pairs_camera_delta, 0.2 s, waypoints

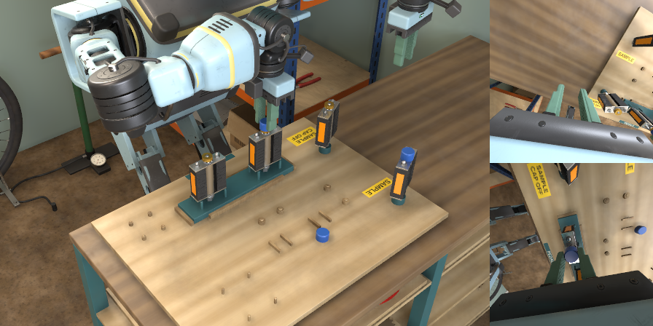R 43 -88 1297, -1 77 64, 62 50 -60, 25. L 349 -235 1388, 0 77 63, -66 48 -58, 29. Base. Camera 1762, 0 -77 -64

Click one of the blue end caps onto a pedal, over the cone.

R: position x=+0 y=+5 z=+4 grip=-25 | base forward=+0 left=+0 turn_left=+0.0
